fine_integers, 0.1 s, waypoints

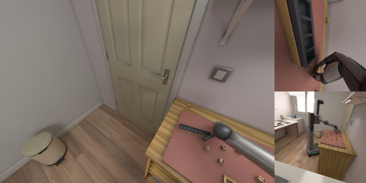R 415 -499 881, -16 -58 -80, 96 -26 0, 7, tips 13 26 104, 13 54 105, 5 37 59, -8 34 52. Base. Head 0 40. Camera 135 -3 1442, 77 0 -64, 0 -100 0
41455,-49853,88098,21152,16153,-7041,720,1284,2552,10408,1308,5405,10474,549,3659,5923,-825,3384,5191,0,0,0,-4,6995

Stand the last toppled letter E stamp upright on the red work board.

41460,-49846,88419,21010,16266,-6990,0,1303,3154,10236,1399,4858,10303,546,3656,5773,-826,3385,5033,18,43,3,12,6997
